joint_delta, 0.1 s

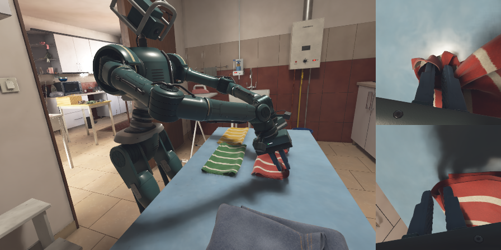R joints 69 24 -87 70 -121 57 -36, 619 -112 850, 40 13 -91, -92 6 -40, 16. L joints 69 17 -88 64 53 -63 11, 624 96 842, 41 1 -91, -65 -70 -30, 11. Torso joints 434. Base. Camera 574 -763 1172, -40 88 -25, 91 40 -8

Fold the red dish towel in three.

R509514507515523517486500 L509509506520510480500500 B500500500
